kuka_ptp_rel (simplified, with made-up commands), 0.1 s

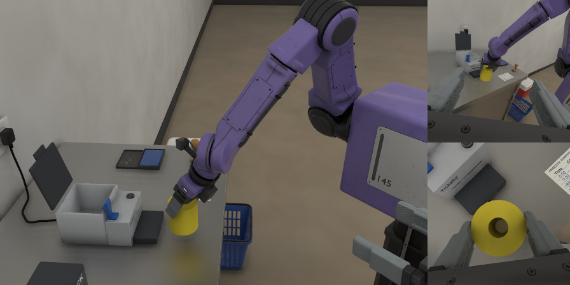R joints 156 -11 -13 125 -23 -32 -72, 427 -397 1011, 9 -49 -87, -98 -18 0, 71. L joints 143 64 41 118 36 -58 102, 428 86 1243, -4 -100 -7, -100 4 7, 94. Torso joints 781. Camera 901 277 1639, -56 -66 -49, -76 65 -1

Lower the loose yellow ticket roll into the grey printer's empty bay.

R: PTP_REL {A1 1.41, A2 2.83, A3 -0.96, A4 -2.14, A5 -1.14, A6 -1.88, A7 -3.36}
R: GRIP(61.1)
L: PTP_REL {A1 -0.13, A2 -0.19, A3 0.09, A4 -0.10, A5 0.10, A6 0.05, A7 -0.08}
